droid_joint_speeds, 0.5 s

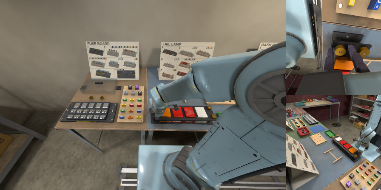R joints -46 0 -20 145 -11 41 -94, 287 114 73, 0 0 -100, 94 34 0, 35. Torso joints 431. Base. Camera 18 186 575, 66 1 -76, 2 -100 0

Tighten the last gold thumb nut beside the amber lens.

[0.04, 0.03, 0.00, -0.03, 0.00, 0.01, -0.88, 0.80, 0.000, 0.000, 0.000, 0.000]
